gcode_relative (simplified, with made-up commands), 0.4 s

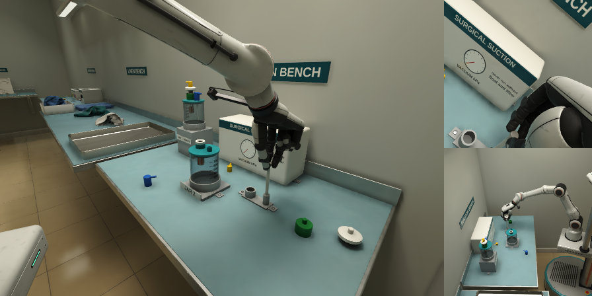R 764 75 152, 7 3 -100, 90 42 8, 5, tips 21 54 176, 34 81 178, 9 78 177, -14 57 87, -30 57 78. Base. Camera 423 -357 393, 38 86 -35, 91 -40 1

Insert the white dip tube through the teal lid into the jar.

G91 G1 X-35.4 Y41.8 Z79.4 A0.3 B-0.1 C2.7 S0.0
M100 (ring) 0.2 1.2 -4.3
M100 (little) -1.0 1.5 -4.3
